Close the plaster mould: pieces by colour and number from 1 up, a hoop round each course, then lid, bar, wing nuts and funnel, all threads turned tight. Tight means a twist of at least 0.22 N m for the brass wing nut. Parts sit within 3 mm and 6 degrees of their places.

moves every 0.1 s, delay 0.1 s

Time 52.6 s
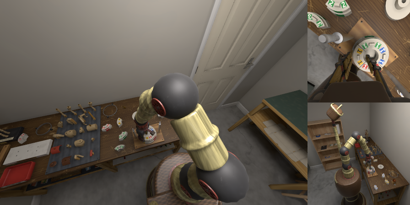C552 R485712328500600500549500587050e517550290 E487552

R501437499
R501439500
R499446500499499499500
R492461504499495499500
R482474510499489500500
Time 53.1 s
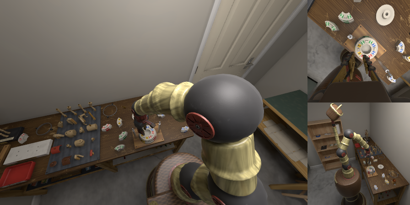C552 R484684329500600500548500588028e531538273 E487552

R469488518499480500500
R457494525500473500500
R449498529500468500500
R445498530500465500500
R444498530501464501500
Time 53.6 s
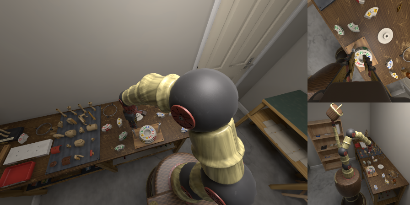C552 R467677339501600499514501599028e522540280 E487552

R444498530501464501500
R445499530501464501500
R444500531500463501500
R444508531500464501500
R445516531501464502500
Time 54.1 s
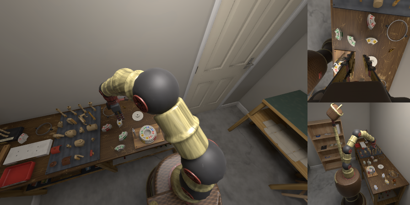C552 R442677352502600499459501591028e503551295 E487552

R448527529501466502500
R450535528501468502500
R453542526501470501500
R456546525501471501500
R458548524501472502500
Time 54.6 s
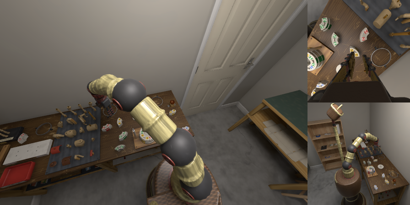C552 R413692369502600499412502547028e483572309 E487552

R461549522501474502500
R467545519501478502500
R475539514501483502500
R486526508501490502500
R495515503
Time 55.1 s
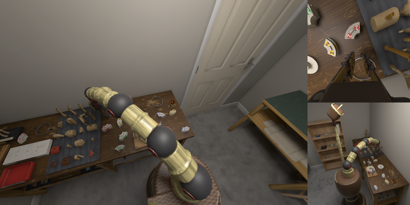C552 R395716379502600499400502507028e469601318 E487552

R501504500
hold
hold
hold
R501505500
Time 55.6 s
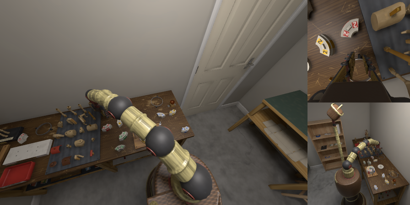C552 R393720380500600500400500504028e467604320 E487552

R501512500500501500500
R502521499
R501524499501501500482
R501522499
R502517499
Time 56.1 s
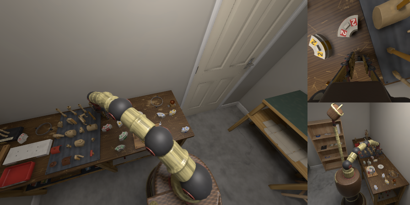C552 R393728380501600500400501505028e466610320 E487552

R502508499500500501500
R502502499
R502499499500500500492
R502498499500500500494
R501498499500500500494
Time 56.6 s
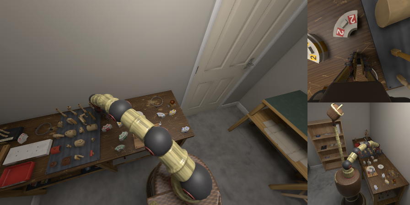C552 R393733380500600500400500505012e465613321 E487552

R501498499500500500494
hold
hold
R502492499
R503483498
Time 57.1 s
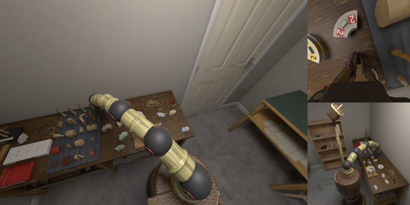C552 R393733380500600500400500505011e465613321 E487552

R507467496
R515454491500500500500
R525444485499500500500
R534442479497500500500
R539444475497500500500
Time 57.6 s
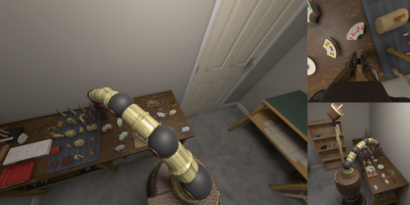C552 R400715376500600499400500505011e471597318 E487552

R542447474496500499500
R543448473496500499500
R543448473496500499500
R545449472497500499500
R547452471496500499500
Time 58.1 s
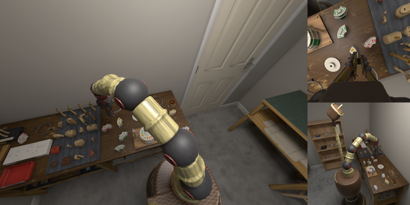C552 R419689363499600494400499506011e487569308 E487552

R551459469496500499500
R554468467496500499500
R556480465496501499500
R556490465495501499500
R557497464495500499500
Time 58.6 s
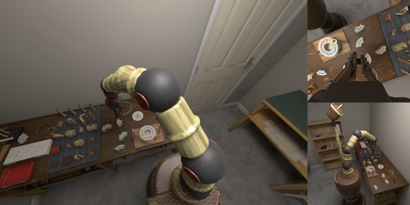C552 R441674350498599489400499506011e507549294 E487552

R557498465495500499500
R558498464496500499500
R558498465496500499500
R556499465496500499500
R553499467496500499500
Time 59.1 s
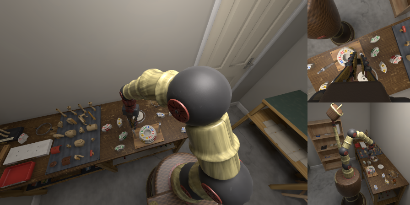C552 R472674331498598481400499507011e524540282 E487552

R545502472496500499500
R534505479
R521515488498500499500
R510526494
R504539498
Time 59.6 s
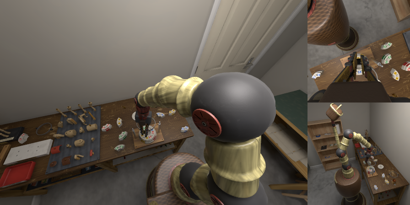C552 R488678321498597476400500507011e532538274 E487552

R502546499
R502544499
R502537499
R502524499
R502514499
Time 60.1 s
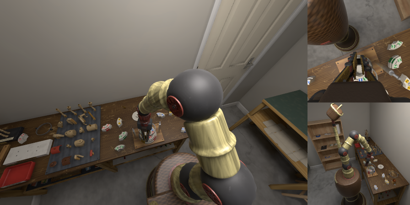C552 R489699320499597475400501507011e524545286 E487552

R501505499
hold
hold
hold
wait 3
R501502499501501501500
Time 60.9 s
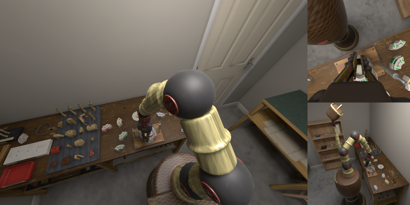C552 R489702320499597476400501507011e523547289 E487552

R501507499501502502500
R502510498
R501509498500501501500
R501505495
R501502493501501500500
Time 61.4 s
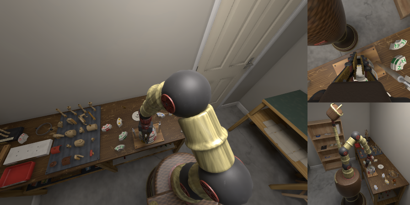C552 R489706319497597476400499509011e522549291 E487552

R501504492506500500500
R501510492510500500500
R500513494512500499500
R501512495510500499500
R500509497508500500500
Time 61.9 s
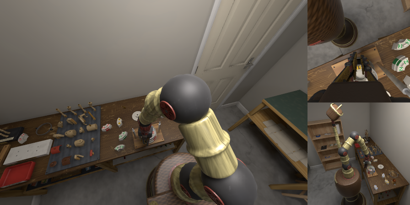C552 R488711316498599488400499509011e520549287 E487552

R501507498506500500500
R501506500504500500500
R501506501503500500500
R501505501
R501504500
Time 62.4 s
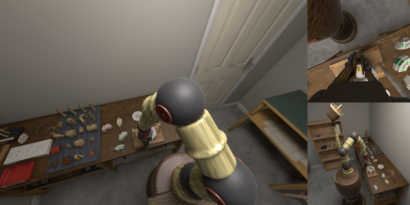C552 R488715316498600496400498509011e518550287 E487552

R501503500502500500500
R502503499
hold
hold
hold
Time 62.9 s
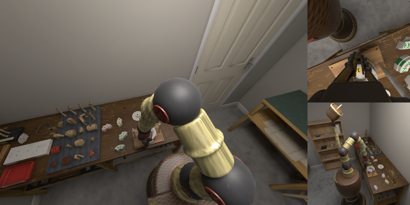C552 R489718316498600499400498509011e517552288 E487552

R501499499500500501510
hold
R501498499
R501498499499500500500
hold
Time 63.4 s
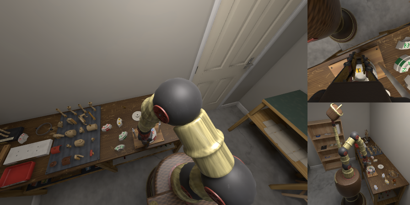C552 R488718316498600499400498509019e517552287 E487552

hold
R501499500500500500504
hold
Re492496507
Re493497507
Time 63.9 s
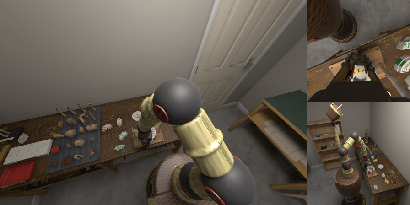C552 R489718316498600498400499509025e517552288 E487552

hold
hold
hold
hold
R501491499
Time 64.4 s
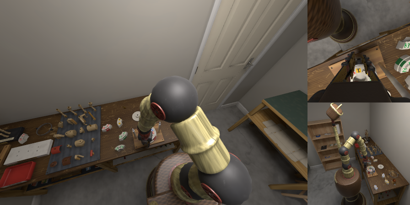C552 R489719316498600498400499509025e515552289 E487552

R501483499500500500536
R501468500
R502456499
R502444499
R501438499500500500500
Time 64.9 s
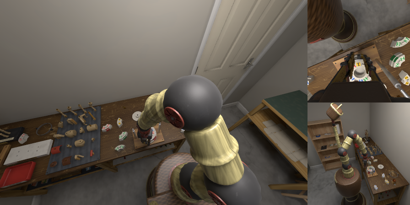C552 R489708316498600498400498509030e522545281 E487552

R497439501500501500500
R491445504500503500500
R479459510499506500500
R467472515499509499500
R454486521499512499500
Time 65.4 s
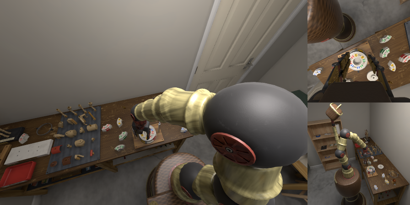C552 R482680319498600499401498515061e535536267 E487552

R445494524500514499500
R442498525500515500500
R442498524501516500500
R442498524501516501500
R442499525501516501500
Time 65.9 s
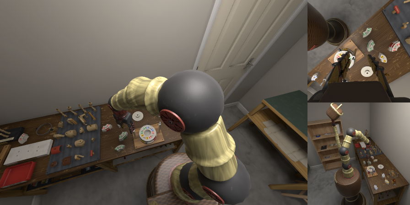C552 R455678331500600499408501539061e519540278 E487552

R442503526500516501500
R442509526501515501500
R442519525501515501500
R445529524501515501500
R449538522501514501500
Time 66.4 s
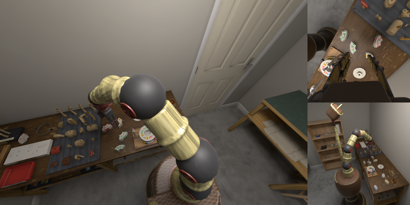C552 R426683344501600499422501562061e498552291 E487552

R453543521501513501500
R456547519501512501500
R458548518501512502500
R465545515501510502500
R475538512501507501500
